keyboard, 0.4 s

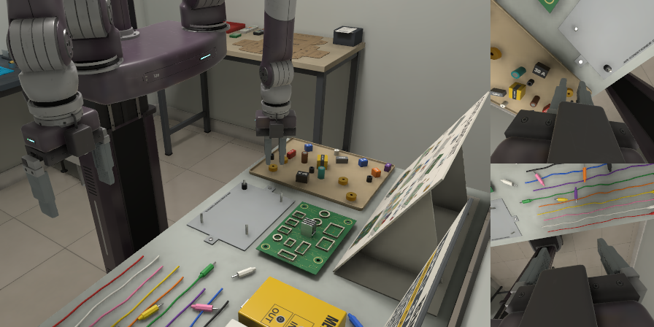R -264 362 560, 0 100 1, -57 1 -82, 94. L 63 534 958, 0 100 -1, -100 0 0, 23. Base. Camera 606, -1 50 87, 100 2 0

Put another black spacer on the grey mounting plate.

L> d71 f7 w29 e41
